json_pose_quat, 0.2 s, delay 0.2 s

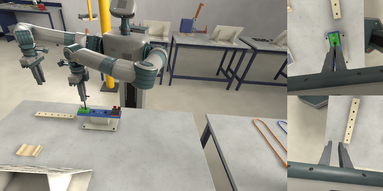R 451 -382 208, 0 0 -100, 97 26 0, 21. L 482 -72 190, 0 0 -100, -97 -23 0, 5. Base. Camera 1036 412 724, -78 -20 -59, -30 95 6
{"right": {"position": [0.451, -0.382, 0.208], "rotation": [0.000, -0.609, -0.793, -0.001], "gripper": 0.021}, "left": {"position": [0.482, -0.072, 0.190], "rotation": [0.002, -0.783, 0.622, -0.001], "gripper": 0.005}, "base": [0.000, 0.000, 0.000]}

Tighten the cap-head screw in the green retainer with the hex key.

{"right": {"position": [0.450, -0.382, 0.208]}, "left": {"position": [0.481, -0.072, 0.198], "rotation": [-0.002, -0.901, 0.434, -0.001], "gripper": 0.000}}
